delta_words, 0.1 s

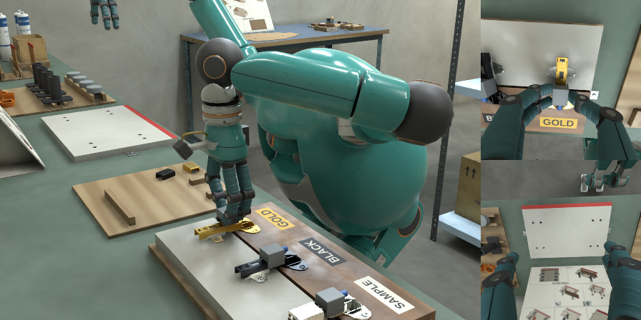R -369 157 1493, 0 100 0, 51 0 -86, 126, tips 0 -75 146, 12 74 147, -12 74 147. L -28 380 793, 2 100 -2, -50 3 87, 19, tips 0 17 145, 12 -18 146, -12 -19 146. Base. Camera 447, -1 35 94, 100 2 0

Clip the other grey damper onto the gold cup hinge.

R right 0 L down 3 tipaway 0 close 15t500490496i500509497m500509497
